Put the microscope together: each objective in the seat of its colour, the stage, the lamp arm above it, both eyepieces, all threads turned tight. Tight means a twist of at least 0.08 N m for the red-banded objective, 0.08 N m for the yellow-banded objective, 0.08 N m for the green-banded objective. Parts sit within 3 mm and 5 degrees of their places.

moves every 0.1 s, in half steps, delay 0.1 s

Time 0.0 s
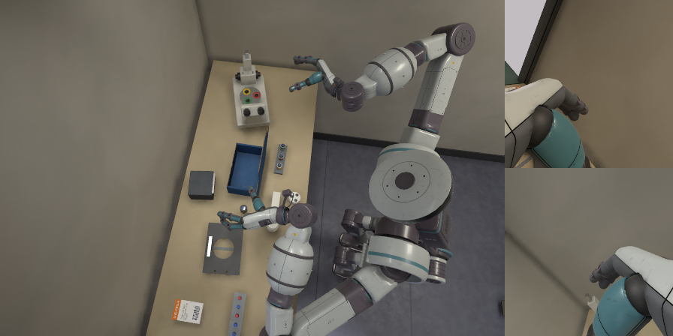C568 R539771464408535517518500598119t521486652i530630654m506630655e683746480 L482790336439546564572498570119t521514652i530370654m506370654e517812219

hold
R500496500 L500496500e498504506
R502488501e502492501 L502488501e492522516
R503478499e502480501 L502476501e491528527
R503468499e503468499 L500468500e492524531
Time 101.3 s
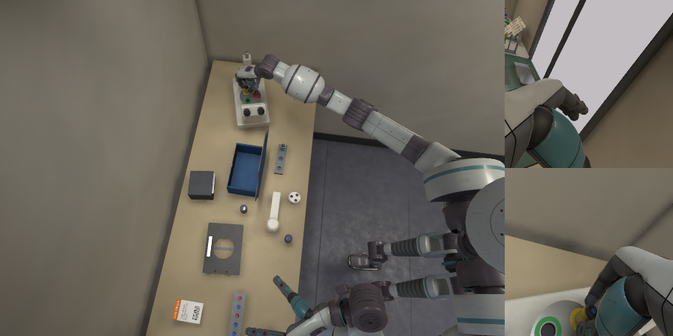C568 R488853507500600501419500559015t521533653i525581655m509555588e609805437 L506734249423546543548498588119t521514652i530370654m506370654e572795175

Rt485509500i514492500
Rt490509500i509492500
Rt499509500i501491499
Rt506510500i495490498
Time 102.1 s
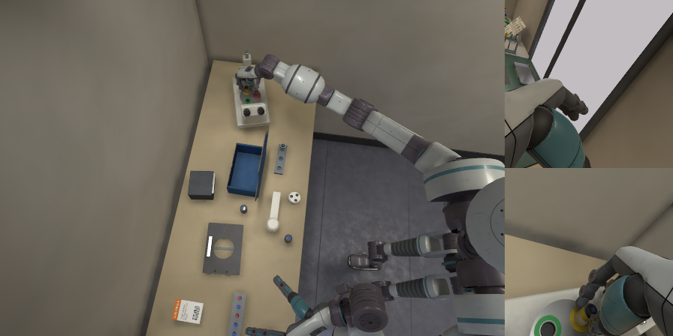C568 R489853507500600501419500559000t507544654i537569655m509555588e609805437 L506734249423546543548499588119t521514652i530370654m506370654e572795175

Rt511506498i495495497
Rt512507498i494495497
Rt512508497i493495497
Rt512509497i494494497
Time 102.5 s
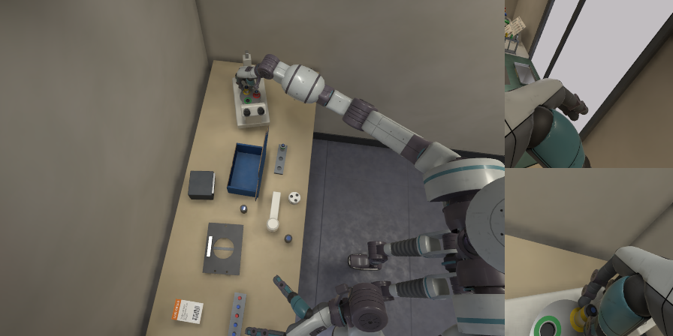C568 R488853507500600501419500559005t513539654i531573655m509555588e609805437 L506734249423546543548498588119t521514652i530370654m506370654e572795175

Rt511511497i495492497
Rt509511497
Rt504499499i498502500
Rt502496499i500505500
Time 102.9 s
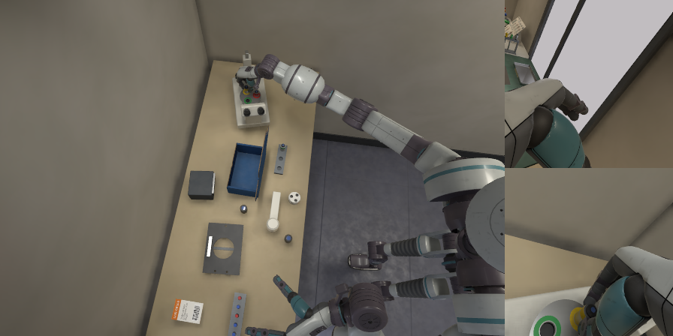C568 R488854508500600501419500559008t520537654i524576655m509555588e609805437 L506734249423546543548499588119t521514652i530370654m506370654e572795175

Rt500496500i500505500
Rt495499500i505503500
Rt488503500i511498500
Rt485507500i515494500
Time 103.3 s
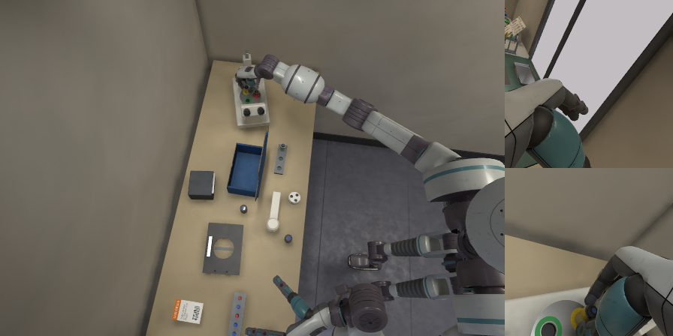C568 R488853507500600501419500559014t518534653i527581655m509555588e609805437 L506734249423546543548498588119t521514652i530370654m506370654e572795175

Rt487509500i512492500
Rt495509500i504492500
Rt504510499i497490498
Rt509511499i494489497
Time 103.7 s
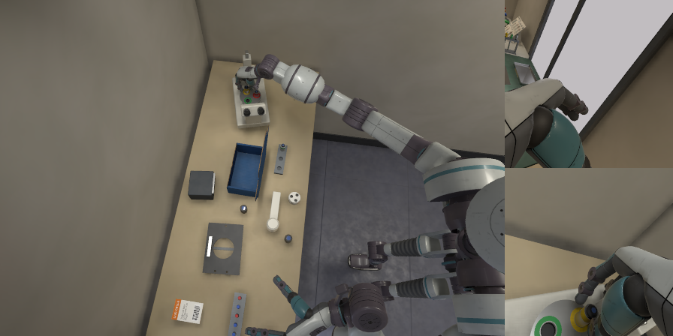C568 R488853507500600501419500559000t504543653i540572655m509555588e609805437 L506734249423546543548498588119t521514652i530370654m506370654e572795175

Rt510507500i495493498
Rt510506500
Rt510506499i496495498
Rt511506498i495495497
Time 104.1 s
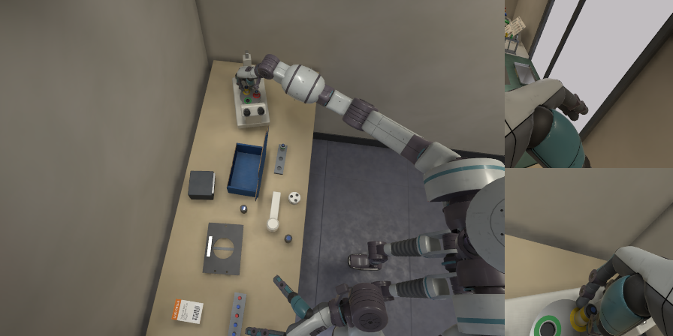C568 R489853507500600501419500559000t508543654i536570655m509555588e609805437 L506734249423546543548499588119t521514652i530370654m506370654e572795175

Rt511507498i494495497
Rt512507497i493495497
Rt513509497i494494497
Rt512510497i495493497
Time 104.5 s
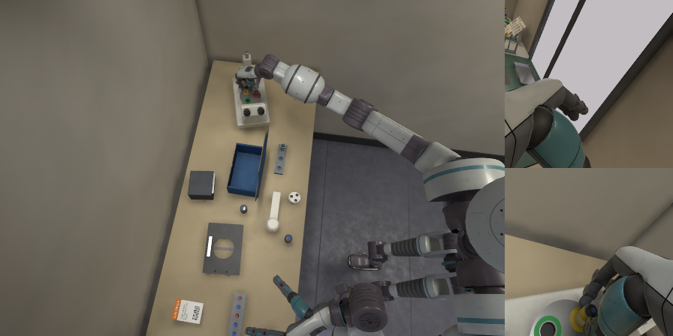C568 R488854507500600501419500559006t514539653i529574655m509555588e609805437 L506734249423547543548499588119t521514652i530370654m506370654e572795175

Rt510511497i497492497
Rt504500500i497502500
Rt503497500i499504501
Rt502496499i500505500
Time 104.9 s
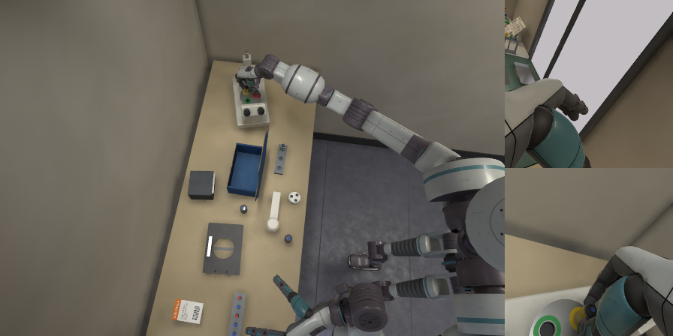C568 R488854508500600501419500559010t520536654i524577655m509555588e609805437 L506734249423546543548499588119t521514652i530370654m506370654e572795175

Rt498498500i503503500
Rt491501500i509500500
Rt485505500i514495500
Rt485509500i513492500
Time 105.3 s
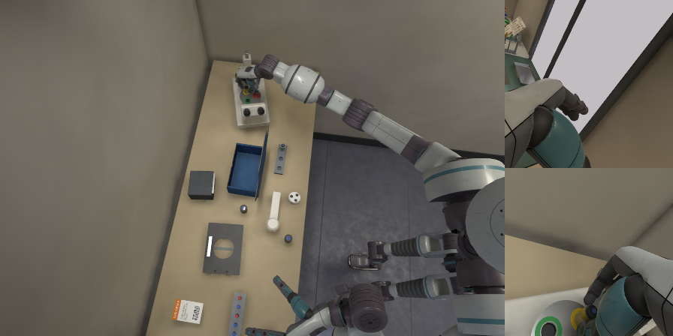C568 R488853507500600501419500559013t516535653i531580655m509555588e609805437 L506734249423546543548498588119t521514652i530370654m506370654e572795175

Rt492509500i507492500
Rt501510500i500491499
Rt508511499i495490498
Rt509511499i494490497
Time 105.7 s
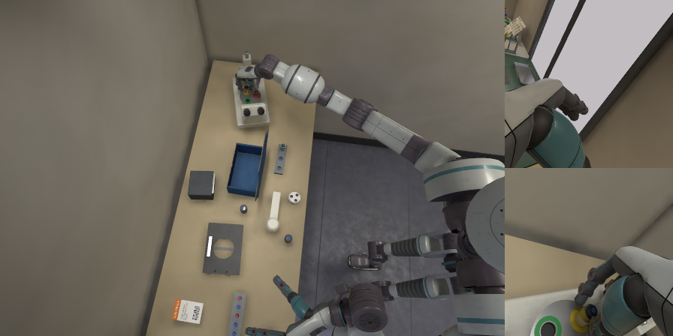C568 R488853507501600501419500559000t506544654i539569654m509555588e609805437 L506734249423546543548498588119t521514652i530370654m506370654e572795175

Rt510507499i496495498
Rt510506499i496495498
Rt511506499i495495498
Rt511506498i494495497
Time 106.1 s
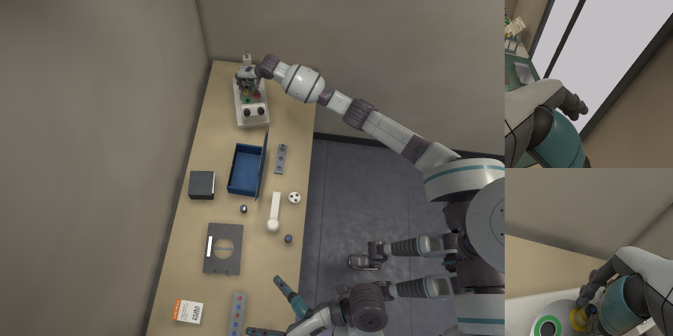C568 R488853507500600501419500559000t509543654i536570655m509555588e609805437 L506734249423546543548499588119t521514652i530370654m506370654e572795175

Rt512507498i494495497
Rt512508497i494494497
Rt512510497i494493497
Rt511511497
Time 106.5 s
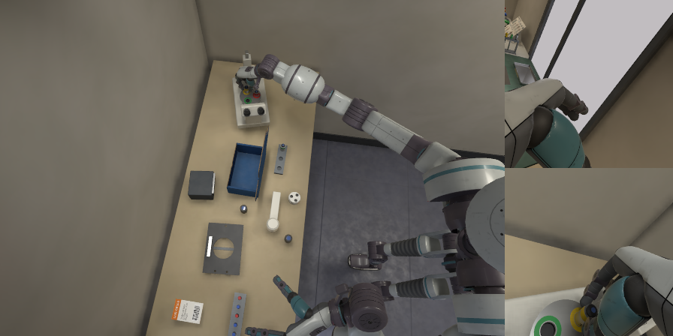C568 R488854508500600501419500559007t515538654i529575655m509555588e609805437 L506734249423547543548499588119t521514652i530370654m506370654e572795175

Ri498491497
Rt503499499i498503500
Rt501496499i499506500
Rt499496499i501505500
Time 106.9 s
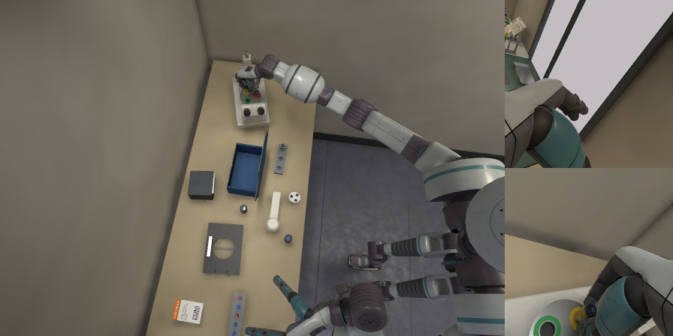C568 R488854508500600501419500559010t521536653i524577655m509555588e609805437 L506734249423546543548499588119t521514652i530370654m506370654e572795175

Rt494499500i507502500
Rt487503500i512497500
Rt485508500i514493500
Rt489509500i510492500
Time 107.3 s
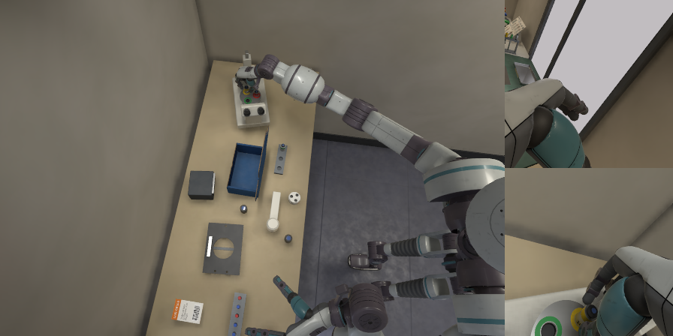C568 R488853507500600501419500559011t511535653i533579655m509555588e609805437 L506734249423546543548498588119t521514652i530370654m506370654e572795175

Rt497509500i503492499
Rt505510500i496490498
Rt509511499i494489497
Rt510507500i496494499
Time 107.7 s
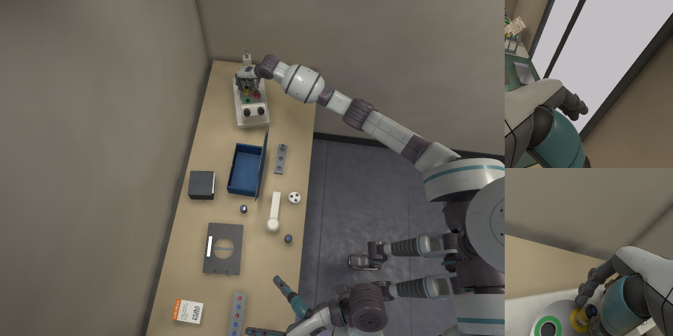C568 R488853507501600501419500559000t506544653i538569654m509555588e609805437 L506734249423546543548498588119t521514652i530370654m506370654e572795175

Rt510506499i497495498
Rt511506499i496495498
Rt511506498i495495497
Rt512507498i494495497
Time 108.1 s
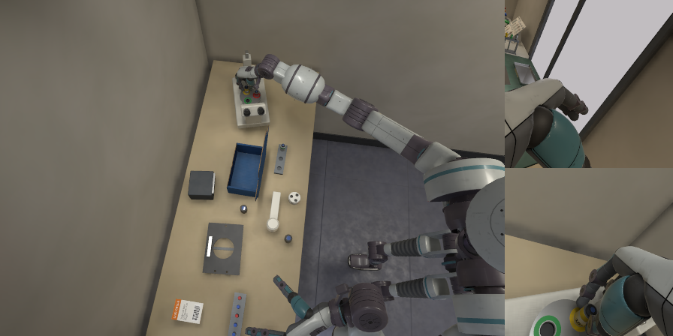C568 R488853508500600501419500559001t509542654i535570655m509555588e609805437 L506734249423546543548499588119t521514652i530370654m506370654e572795175

Rt512508497i493495497
Rt512509497i493494497
Rt512510497
Ri497491498
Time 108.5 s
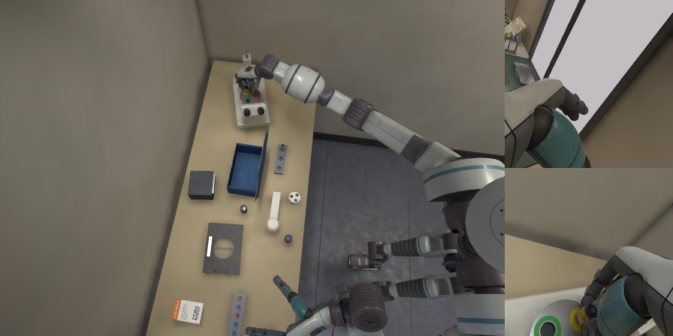C568 R488854508500600501419500559007t517538653i527575654m509555588e609805437 L506734249423547543548499588119t521514652i530370654m506370654e572795175

Rt504500500i498502501
Rt502497499i499505500
Rt500496500i500505500
Rt496498500i504503500
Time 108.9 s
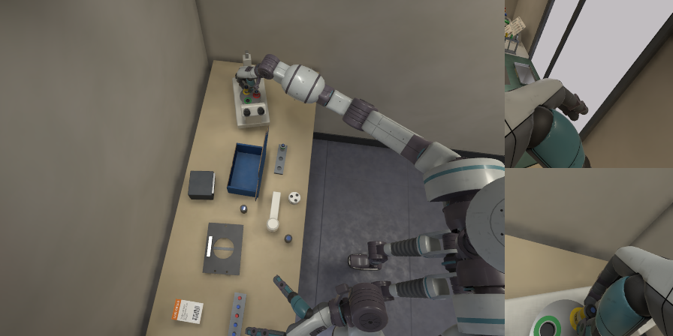C568 R488853507500600501419500559011t521535653i524579655m509555588e609805437 L506734249423546543548499588119t521514652i530370654m506370654e572795175

Rt489501500i510499500
Rt485506500i514494500
Rt487509500i513492500
Rt494509500i506492500
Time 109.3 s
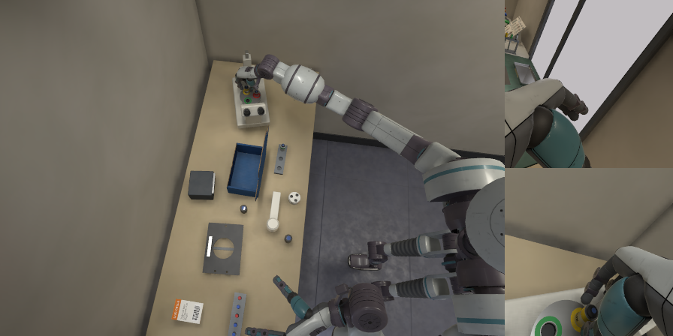C568 R488853507500600501419500559009t508537654i536577655m509555588e609805437 L506734249423546543548498588119t521514652i530370654m506370654e572795175

Rt503510499i499491498
Rt508511499i494489497
Rt510508500
Rt509506500i496495499
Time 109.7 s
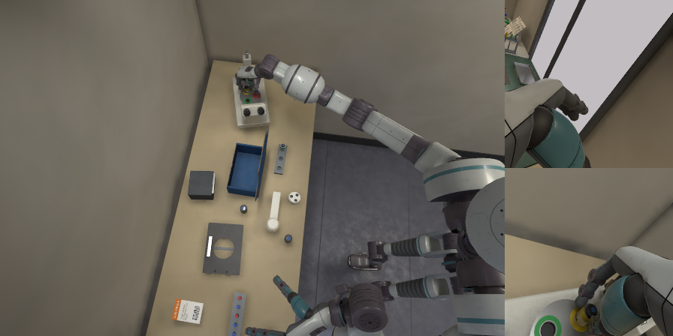C568 R489853507501600501419500559000t507544653i538568654m509555588e609805437 L506734249423546543548498588119t521514652i530370654m506370654e572795175

Rt510506499i496495498
Rt510506498i495495497
Rt511507498i494495497
Rt512508498i494495497
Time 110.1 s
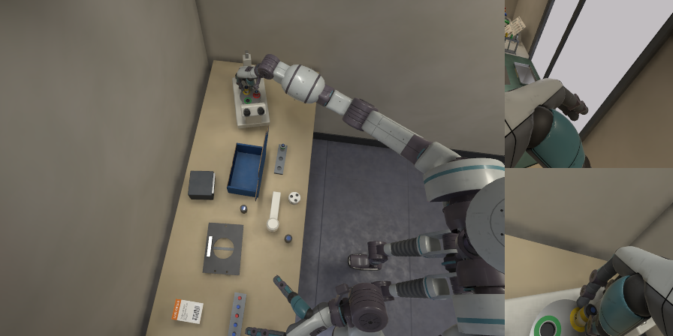C568 R488854507500600501419500559002t510541654i534571655m509555588e609805437 L506734249423546543548498588119t521514652i530370654m506370654e572795175

Rt513509497i494494497
Rt512510497i494493497
Rt511511497
Rt505500499i497501500
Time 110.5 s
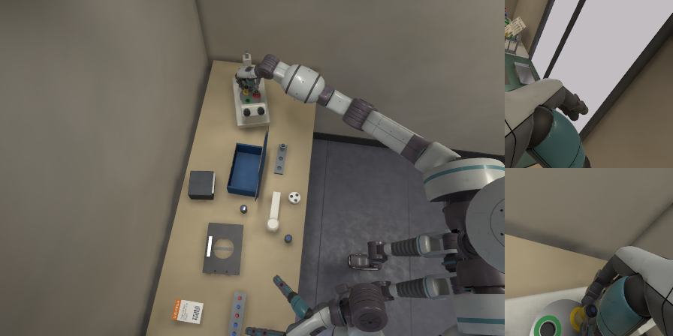C568 R488854508500600501419500559007t519538654i526576655m509555588e609805437 L506734249423546543548499588119t521514652i530370654m506370654e572795175

Rt503498499i499503500
Rt501496499i499505500
Rt498498500i502504500
Rt492500500i508501500
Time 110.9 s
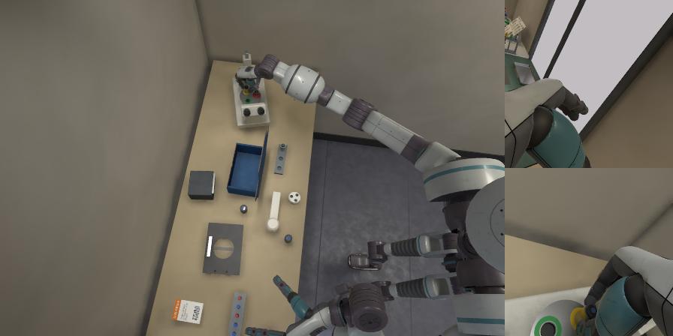C568 R488853507500600501419500559014t521534653i524580655m509555588e609805437 L506734249423546543548498588119t521514652i530370654m506370654e572795175

Rt486505500i513496500
Rt485508500i514492500
Rt491509500i509492500
Rt499509500i501492499
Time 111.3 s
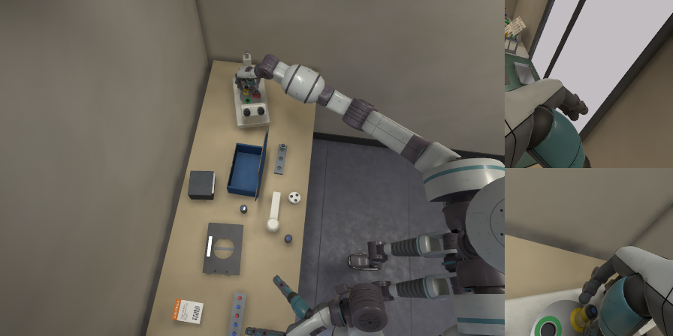C568 R488853507500600501419500559006t506539653i539575655m509555588e609805437 L506734249423546543548498588119t521514652i530370654m506370654e572795175

Rt506510500i495490498
Rt509511499i494489497
Rt510507499i496494498
Ri496495498
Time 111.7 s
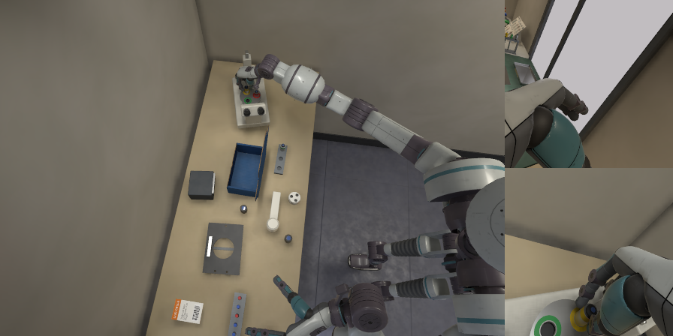C568 R489853507500600501419500559000t507544654i537568654m509555588e609805437 L506734249423546543548498588119t521514652i530370654m506370654e572795175

Rt510506499i495496498
Rt511507498i495495497
Rt512507498i494495497
Rt513508497i494494497
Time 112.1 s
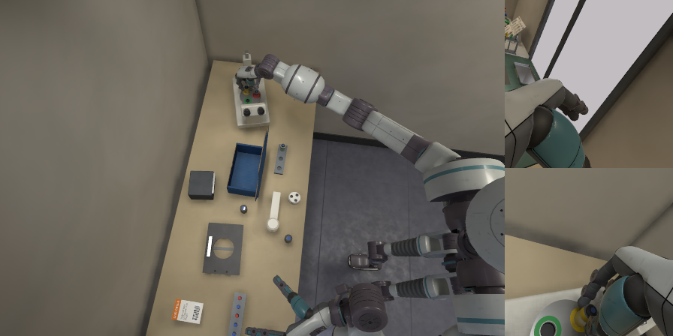C568 R488853507500600501419500559003t510541654i533572655m509555588e609805437 L506734249423546543548498588119t521514652i530370654m506370654e572795175

Rt512509497i494493497
Rt511511497i495492497
Rt509512497
Rt503500499i498502500
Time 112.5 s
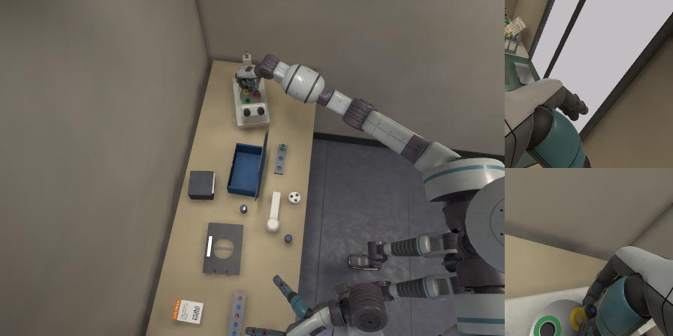C568 R488854508500600501419500559008t519537654i524576654m509555588e609805437 L506734249423547543548499588119t521514652i530370654m506370654e572795175

Rt502496499i500505500
Rt500496499i501505500
Rt495498500i505503500
Rt488503500i511498500
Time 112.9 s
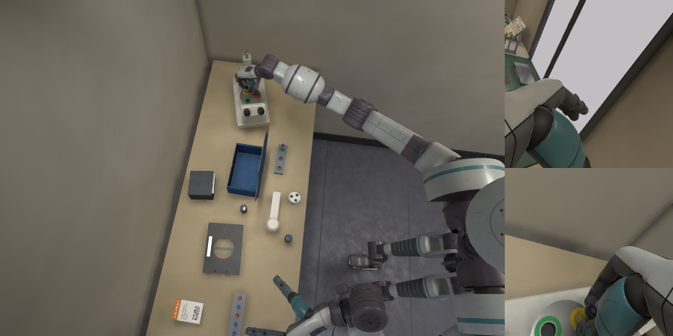C568 R488853507500600501419500559014t521534653i524580654m509555588e609805437 L506734249423546543548498588119t521514652i530370654m506370654e572795175

Rt485507500i515494500
Rt487509500i512492500
Rt495509500i504492499
Rt504510500i497490499
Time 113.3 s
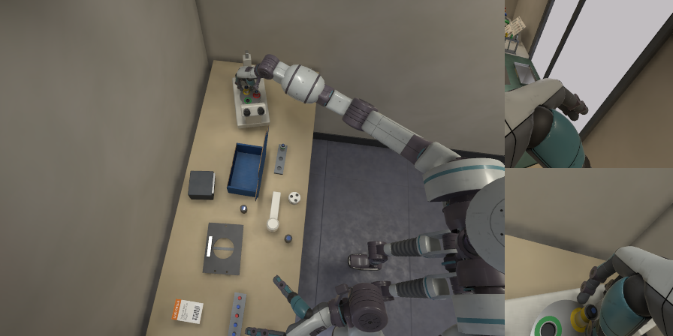C568 R488853507500600501419500559004t504540653i541574655m509555588e609805437 L506734249423546543548498588119t521514652i530370654m506370654e572795175

Rt509511499i494489497
Rt510507500i495493499
Rt510506499i496495498
Rt510506499i496495498
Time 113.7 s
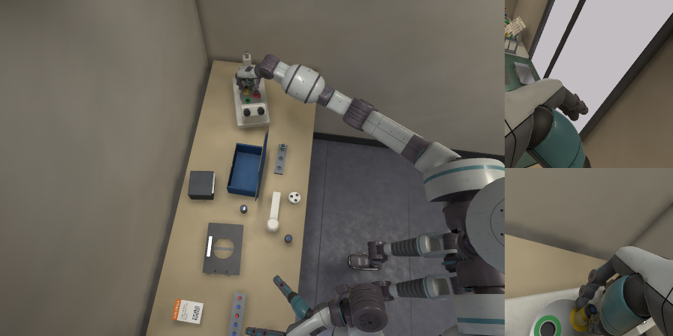C568 R489853507500600501419500559000t507544654i537569655m509555588e609805437 L506734249423546543548499588119t521514652i530370654m506370654e572795175

Rt510506498i495495497
Rt511507498i494495497
Rt513508498i494495497
Rt513509497i494494497
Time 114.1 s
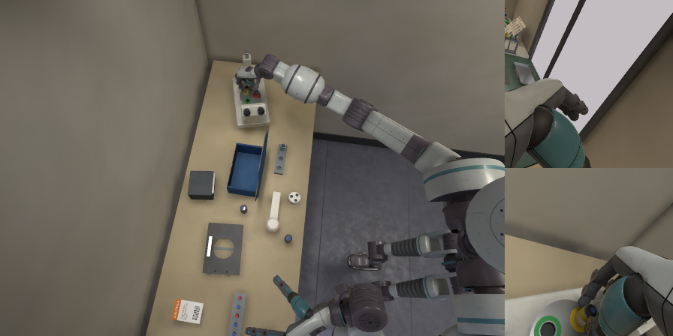C568 R488854507500600501419500559004t511540653i532573655m509555588e609805437 L506734249423547543548498588119t521514652i530370654m506370654e572795175

Rt512510497i495493497
Rt510511497i496491497
Rt504500500i497501500
Rt503497499i499504500
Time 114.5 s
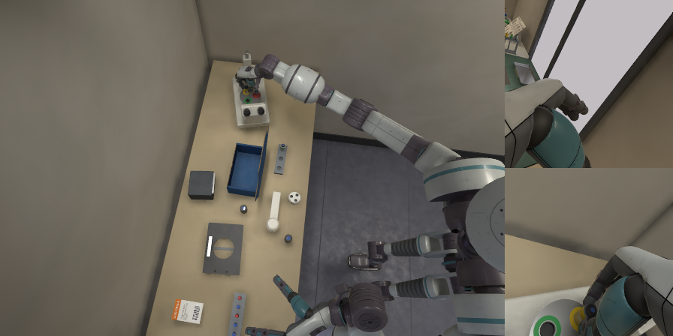C568 R488854508500600501419500559008t520537654i524576655m509555588e609805437 L506734249423546543548499588119t521514652i530370654m506370654e572795175

Rt502496499i500505500
Rt498498500i503504500
Rt491501500i509500500
Rt485505500i514495500
